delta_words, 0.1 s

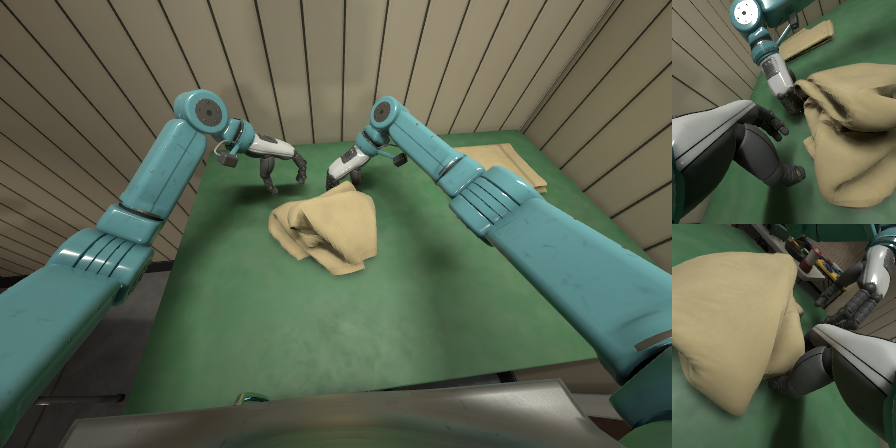R 20 453 419, 1 100 -7, -98 0 -20, 6, tips 16 32 125, 22 52 126, 4 55 125. L -119 391 401, 8 99 -11, -82 0 -57, 55, tips 15 -12 124, 21 -82 125, 4 -82 125. Base. Head -4 54. Camera 468, 0 81 58, 100 0 0

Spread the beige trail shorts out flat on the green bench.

R right 2 down 3 tipaway 0 close 4t500501500i500498499m500495500 L right 0 close 1t500500500i500500500m500500500 B500500500
